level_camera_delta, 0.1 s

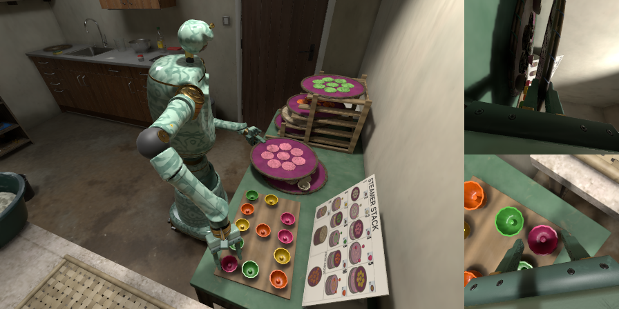R -39 784 380, 17 92 -36, -90 -1 -43, 70. L 157 763 1056, 58 0 -82, -1 -100 0, 14. Base. Camera 837, -2 62 78, 100 4 0

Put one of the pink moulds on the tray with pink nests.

R499510499 L535502479500500500487 B500500500
